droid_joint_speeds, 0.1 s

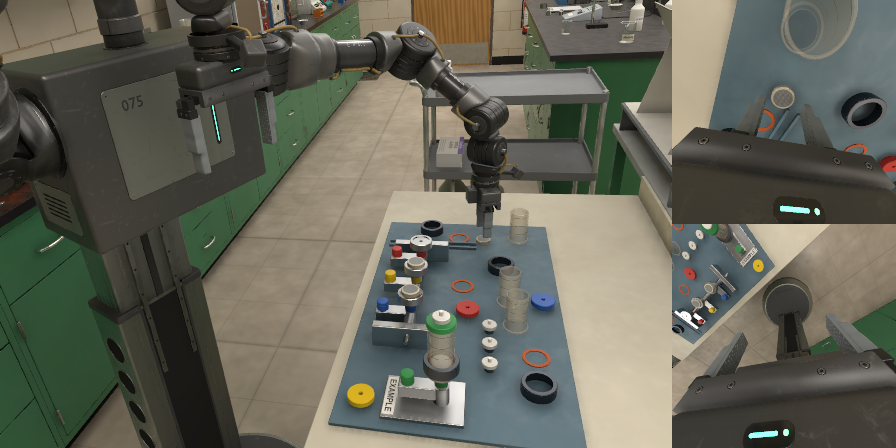R joints 136 9 -85 124 -69 43 -145, 315 -33 496, 0 0 -100, 0 -100 0, 110. L joints 76 77 -118 76 -48 6 -48, 352 671 52, 0 0 -100, 64 -77 0, 50. Torso joints 843. Camera 873 -485 738, -58 67 -46, 78 62 -9

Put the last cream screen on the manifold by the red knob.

[0.00, 0.00, 0.00, 0.00, 0.00, 0.00, 0.00, 0.00, -0.26, -0.15, -0.02, -0.19, 0.26, 0.08, 0.04, 0.55, 0.000]
